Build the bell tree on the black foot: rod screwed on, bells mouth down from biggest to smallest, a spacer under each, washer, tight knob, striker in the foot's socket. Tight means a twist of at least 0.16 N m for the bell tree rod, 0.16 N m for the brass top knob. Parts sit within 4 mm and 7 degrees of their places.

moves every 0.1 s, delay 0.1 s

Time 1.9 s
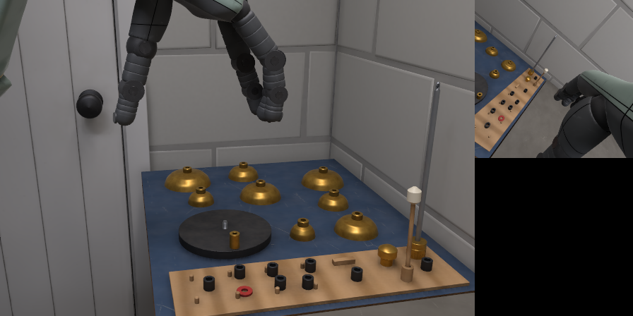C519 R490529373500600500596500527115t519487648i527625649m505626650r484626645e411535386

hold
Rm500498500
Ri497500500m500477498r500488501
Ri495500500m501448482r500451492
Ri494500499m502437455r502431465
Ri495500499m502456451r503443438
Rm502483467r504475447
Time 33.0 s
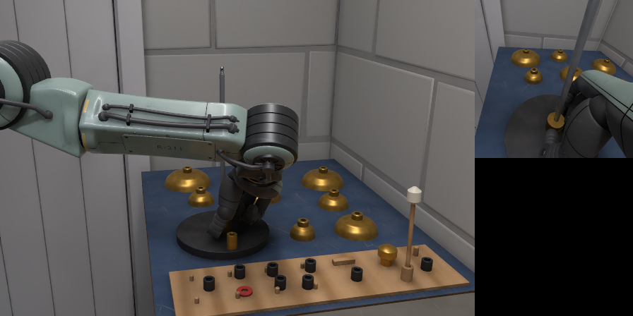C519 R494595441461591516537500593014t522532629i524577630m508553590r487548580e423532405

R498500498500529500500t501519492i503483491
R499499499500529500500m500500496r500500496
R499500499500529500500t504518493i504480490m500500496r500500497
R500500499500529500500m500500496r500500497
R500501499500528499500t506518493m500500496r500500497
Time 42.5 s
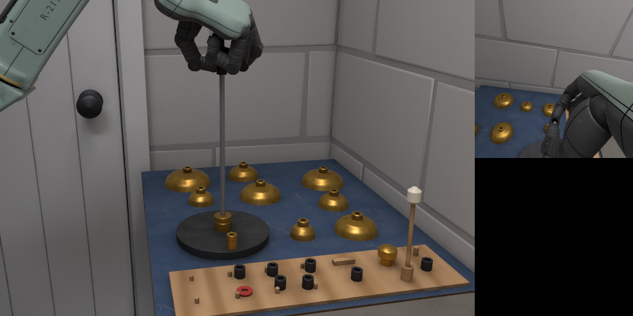C519 R495532441504591542600500492002t524541628i525569631m508554576r486551568e400542410

R500501498
R502500498
R502500500
R502500502
R500501502
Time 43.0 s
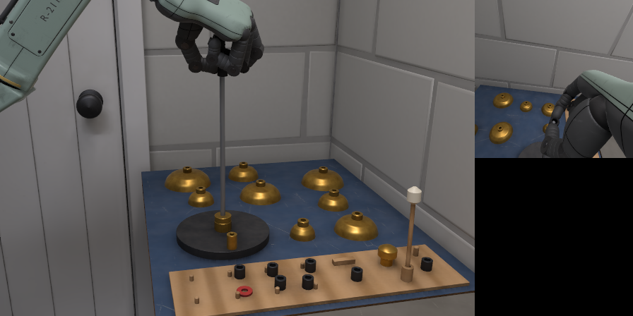C519 R495532440503591542600500492002t524540629i525569631m508554576r486551568e401542410

R499503500
hold
hold
hold
R500514500
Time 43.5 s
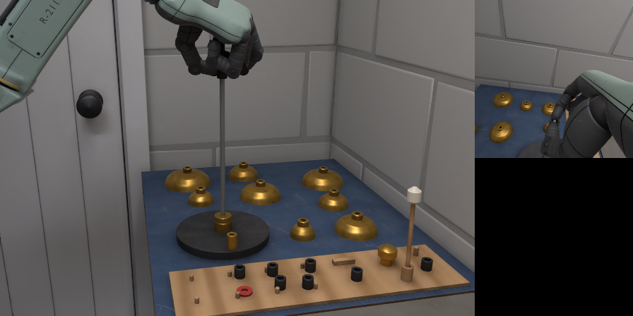C519 R495533440504591542600500492002t524540629i525569631m508554576r486551568e400542409

R500530500
R499543500
R499550500
R500553500
R500553500
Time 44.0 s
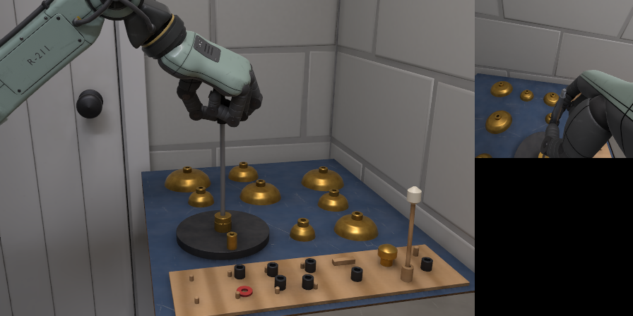C519 R495557440503591542600500493002t524540629i525569631m508554576r486551568e386545408

R499553500
R499553500
R500550500
R500545500
R500533500
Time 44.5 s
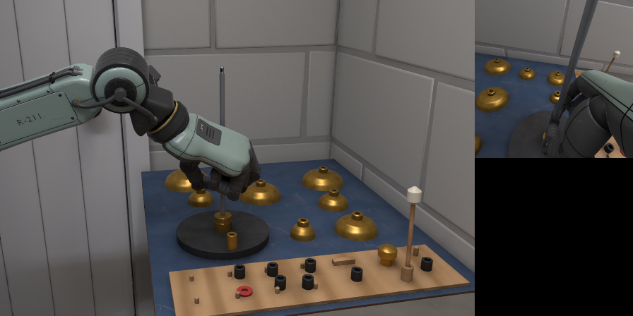C519 R495585440503591542600500493002t524540629i525569631m508554576r486551568e378546408

R499520500
R499510500
hold
R500500500
hold
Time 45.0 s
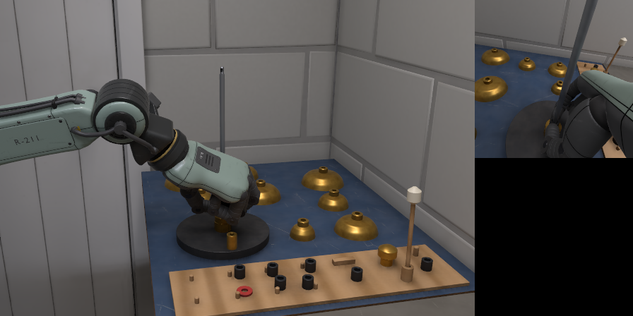C519 R495590440504591542600500492002t524540629i525569631m508554576r486551568e377546408

Rt500506497i500494497
Rt500502499i500498499
R500499500t500499500i501500500
R500499499i501501500
R500499498
R500498496t501499500i500501500
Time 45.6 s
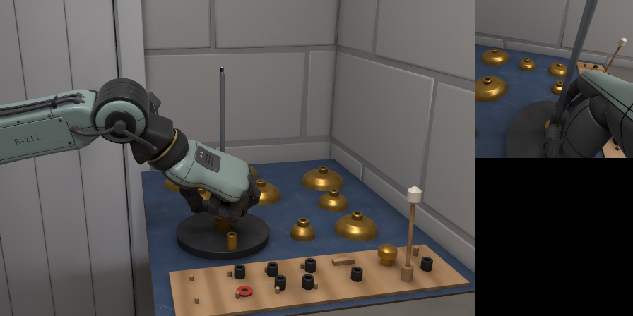C519 R495590440504591542600500492005t523539629i525571631m508554576r486551568e377546408

R499496494t500497500i499503500
R499494487t500493500i499509499m500499504r500499503
R498493481t499494501i498508500m500498508r501498507
R492487481498501501500t499497500i499505500m500498509r501497508
R484479485496502501500t499500500m500500507r500499507
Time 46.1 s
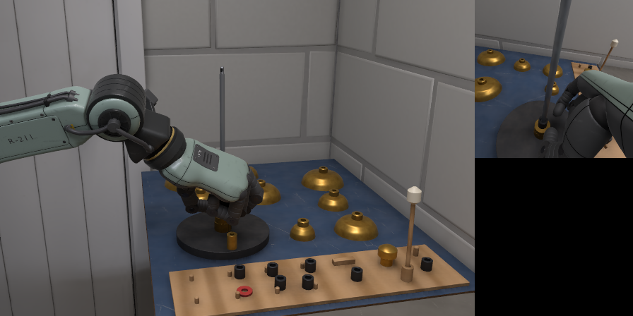C519 R494587433504591542600500492014t523532629i524579631m508552582r486549573e375546407

R476471493495504501500m500500505r500500505
R469466502493505501500m500500504r500500503
R466464512492505501500
R466467519493505502500
R472476526495505502500
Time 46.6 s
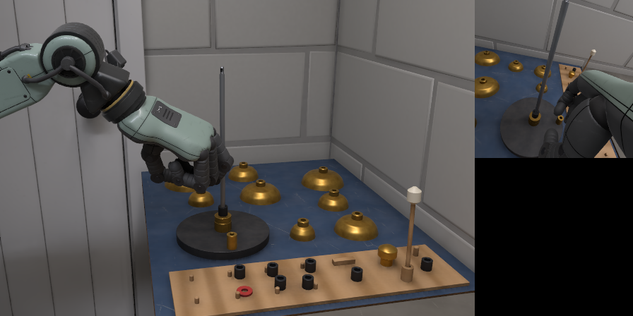C519 R478570433506595530599499483014t523533629i523580631m508552589r487548579e363546406

R478486532497504501500
R486496541499502501500
R492505548501501501500
R497512551504501500500
R500516550505501499500
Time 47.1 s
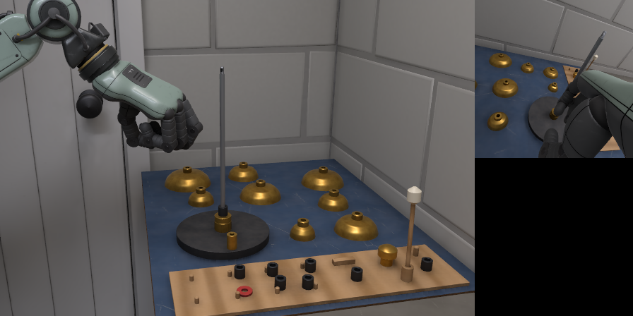C519 R469566454507596527597500477014t523533629i523580631m508552589r487548579e366546405

R502519549506501499500
R502521549506500499500
R503522548506500499500
R504523546506500499500
R504522543505500499500
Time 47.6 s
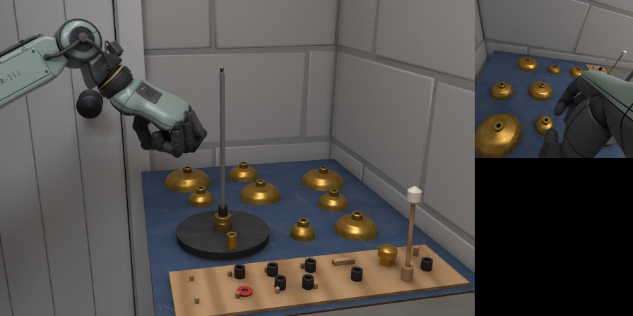C519 R471578482509593536597500475014t523533629i523580631m508552589r487548579e373546410

R504521537504500499500
R504517528503500499500
R503512518503500499500
R502506508
R501501502
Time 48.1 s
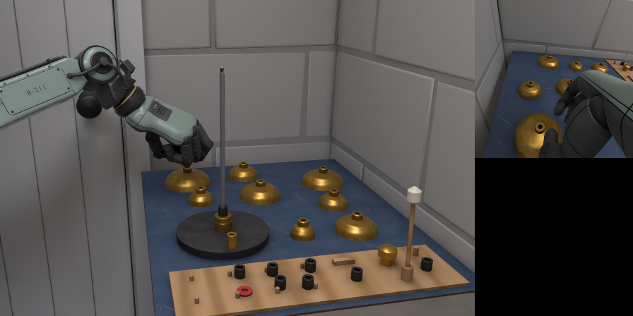C519 R472587498510591541597500475014t523533629i523580631m508552589r487548579e378546416

R500499500500500500500
hold
hold
R502506506
R504513512
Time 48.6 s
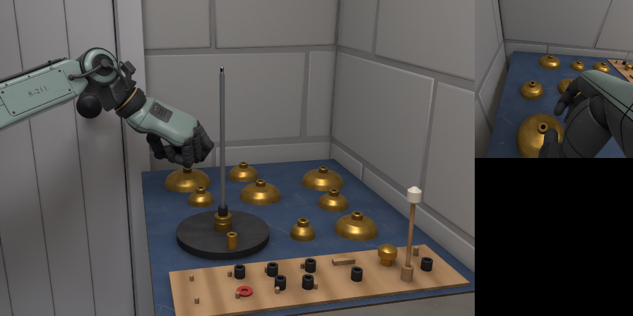C519 R473587499510591541597500475014t523533629i523580631m508552589r487548579e379546416

R503515510
R501515505
R500512502
R500509500
hold
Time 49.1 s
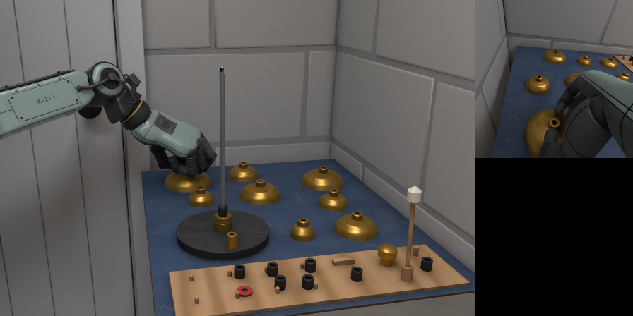C519 R474595503510591541597500475014t523533629i523580631m508552589r487548579e380545418

hold
Ri499500500
hold
Rt499502500i500498500
Rt500505500i501495500
hold
Ri501495500
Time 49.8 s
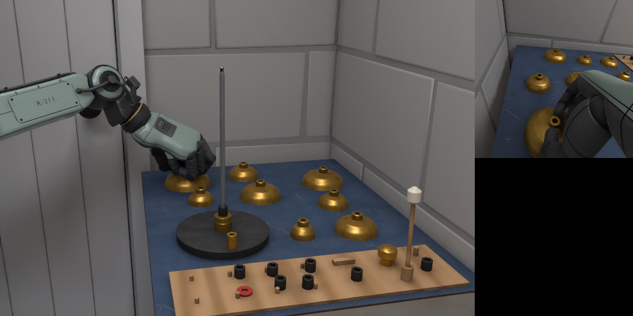C519 R474595503511591541597500475009t523536629i524576630m508552589r487548579e380545418

R500502500t499502500i500495500
Ri499500500
Rt499502500
Rt500503500
hold
Rt499503500
Rt500501499i501497499
Rt501509496i502490496m500500497r500500498
Rt501516493i503484492m500499496r500500496
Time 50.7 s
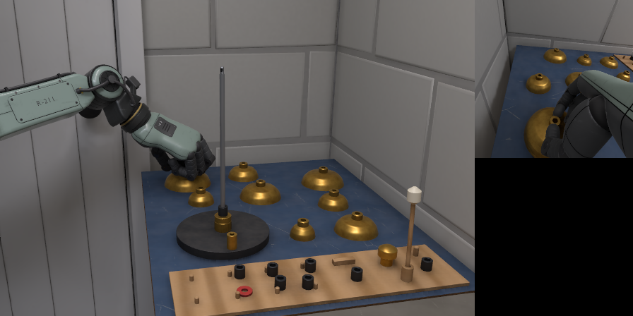C519 R474595503511591541597500475003t523541627i524574630m508552589r487548579e380545418

Rt502518492i503483491m500500496
R500501499t502518491i504482490m500500496r500500496
R500498499t502518491i504481490m500500496r500500497
R500493500t501518491m500500496r500500497
R500486499t503517491i495487493m500500496r500501497
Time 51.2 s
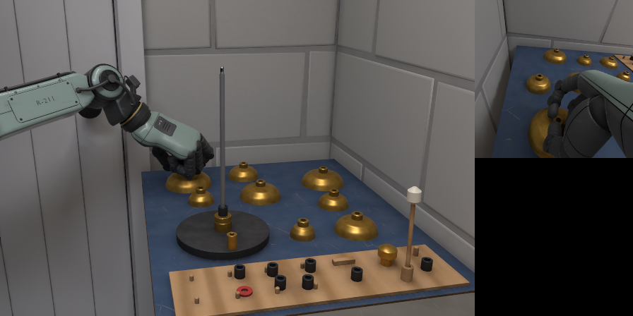C519 R474594502510591541597500475000t522550624i529563625m508552582r487548573e380545418

R501478499t503512495i499490496m500500496r500501497
R502471495t499494504i494505505m500500509r500500508
R501479495t500497504i495502505r500499509
Ri499501503
Rt502508497i501494497m500501500r500501500
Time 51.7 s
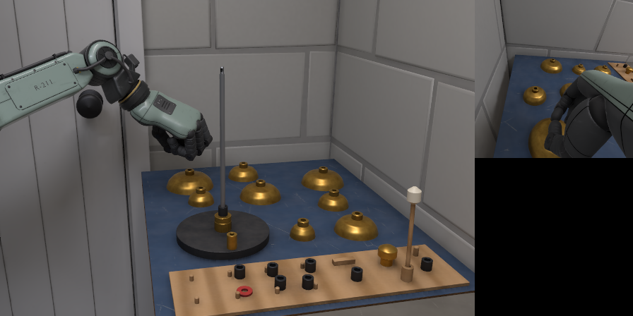C519 R474584501511591541597500475000t522547629i525565631m508552589r487548579e380545418

R500500500t503514492i503488492m500500497r500500497
R500500495t502509494i502492494
R499501489t501497500i500504499m499500501r500499500
R499502486t500485502i498515501m499500503r500500503
R499503485t500483502i498517502
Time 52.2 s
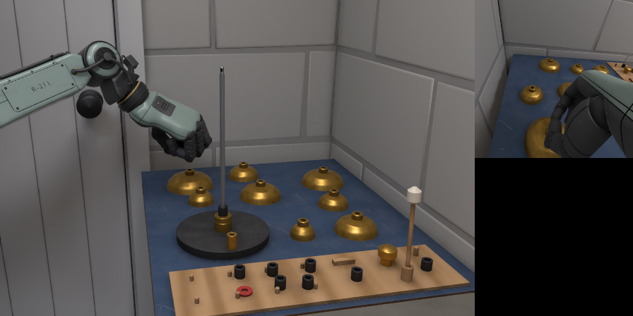C519 R474584497510591541597500475000t523545628i525569629m508552588r487548578e378546416

R500506490t499487501i498512502
R502509498
R501507501t500499500
R501502501
hold
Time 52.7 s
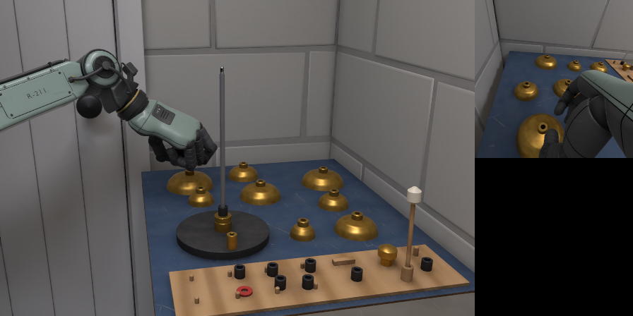C519 R474587495510591541597500475015t522533629i523581631m508552589r487548580e377546414

Ri500499500
hold
R501504505
R502510511
R502514511
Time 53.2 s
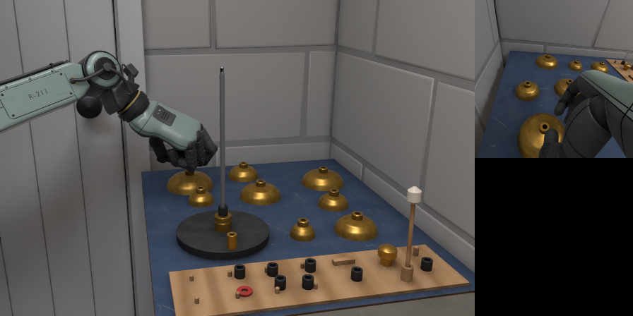C519 R475589497510591541597500475014t522533629i523580631m508552589r487548580e379546416

R502515507
R501513503
R500510500
R500506499
hold
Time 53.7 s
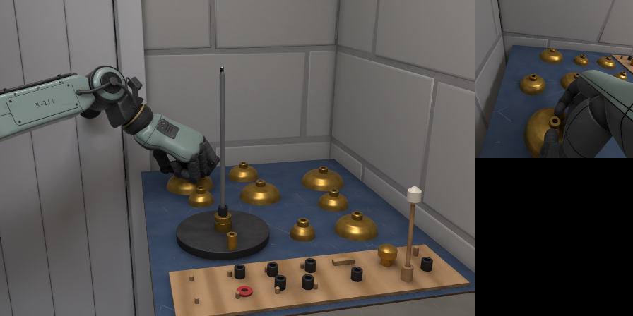C519 R475595499511591541597500475014t523533629i523580630m508552589r487548580e379546417

hold
Rt499502500i500498500
Rt499505500i500495500
hold
Ri501495500
Ri501495500
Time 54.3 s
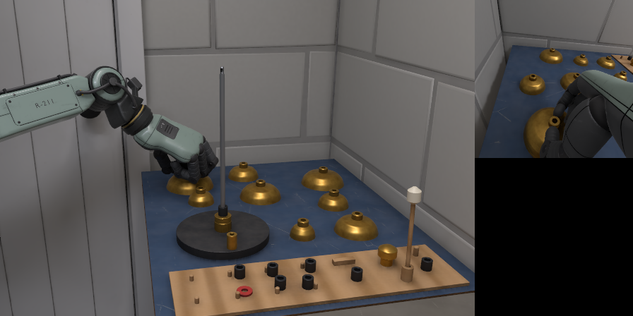C519 R475595499511591541597500475007t522537628i524575630m508552589r487548580e379546417

hold
Rt500502500i500501500
Rt500503500
hold
Rt500503501
R500502500t500503501
Rt500499500i500499500
Rt500506497i501491496m500500498r500500498
Rt501513493i502484492m501500496r500500496
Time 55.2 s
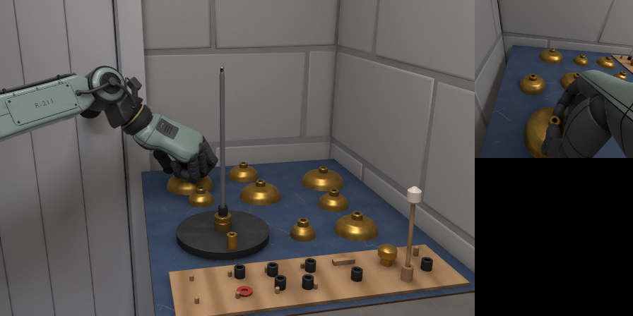C519 R475595499511591541597500475003t523541628i524574630m508552589r487548579e379546417

R500501500t502518491i503482490
R499497500m500500496r500500496
R500491500t502518491i504482490m500500496r500500497
R500483500t501516492i503483491m500500496r500500497
R501475498t501517491i502482490m500500496r500501497
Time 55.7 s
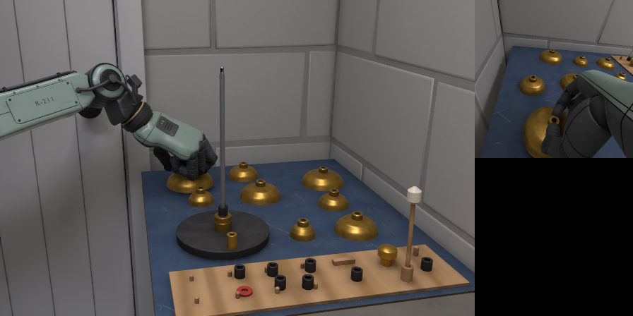C519 R475592499510591541597500475002t523542628i527573631m508552582r487549573e379546417

R501467493t502518490i501481489m500500496r500501497
R503460488t502519490m500500497r500501497
R504457483m500501497r500501497
R505456478
R505456475
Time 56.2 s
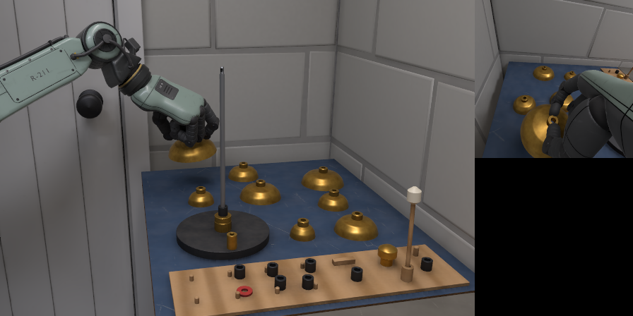C519 R477570491511591541597500475002t522542628i531573631m508553576r487550568e380546416

R506456473i497481488m500501499r500501499
R507456472500500500500
R507457472
R507457472t505519489
R507458471500500500500
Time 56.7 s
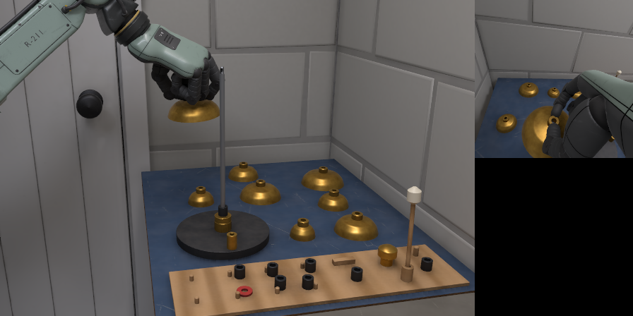C519 R480546476511590541597500475003t523542628i527573631m508554575r487551567e384545417

R508458470
R509458470
R510460469
R511463467
R514468463
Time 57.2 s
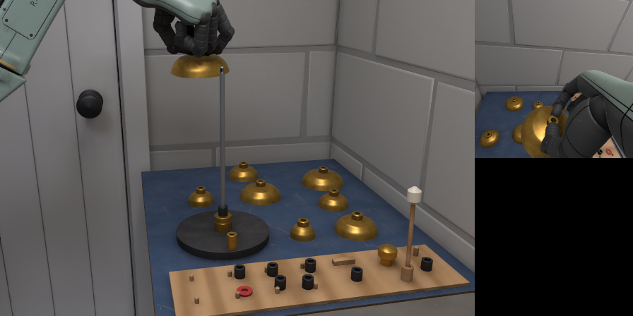C519 R485525459511590542597500475002t524542628i527573631m508554575r487551567e398542419

R517474462
R518484464
R516494469
R511504479
R506511487
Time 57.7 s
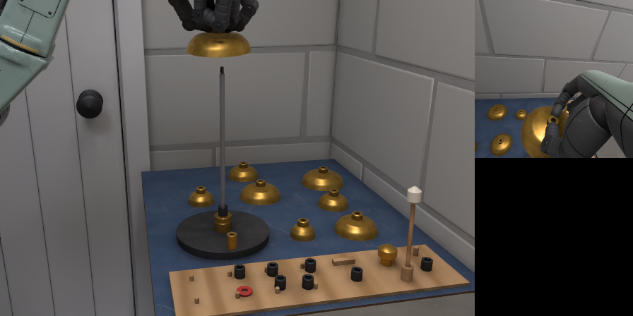C519 R494518441510590542597500475002t524542628i527573631m508554575r487551567e409539413

R502519494
R500522499
R499517501
R499509500
R500503500
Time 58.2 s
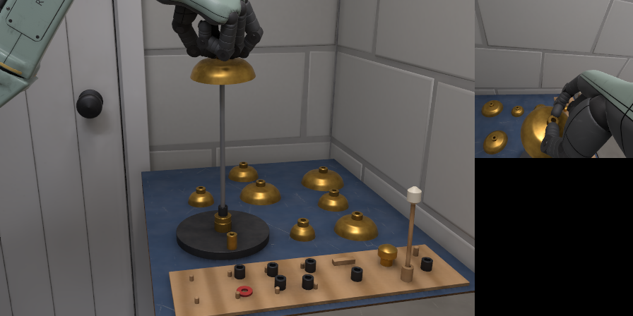C519 R494527440511590541597500475002t524542628i527573631m508554575r487551567e401542412

hold
hold
R499500499495500501500
R498501499491500501500
R499504500494500501500
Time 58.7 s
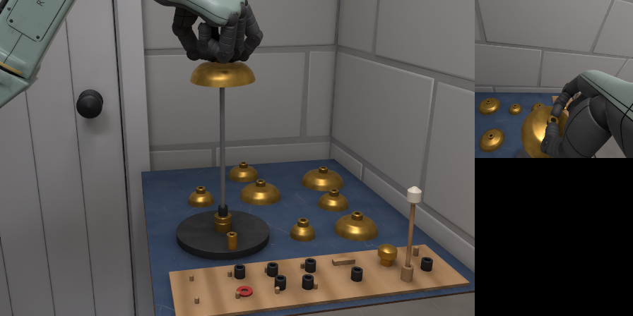C519 R494528439510593535597499475002t524542628i527573631m508554575r487551567e402541413

R500506500498500500500
R501507500
R501507500
R499505500
R498501501
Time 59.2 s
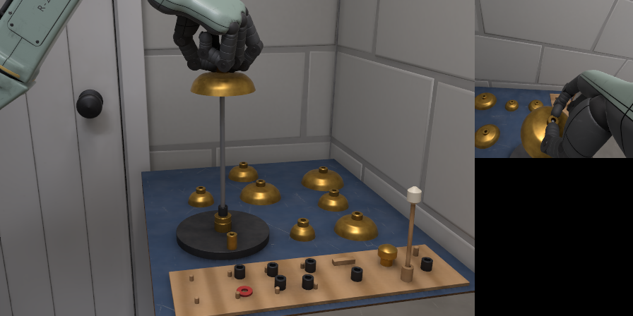C519 R494532439510594533597499475002t525542628i527573631m508554575r487551567e400542413

R498501500
R498500498
R500499497
R501499497
R502499499
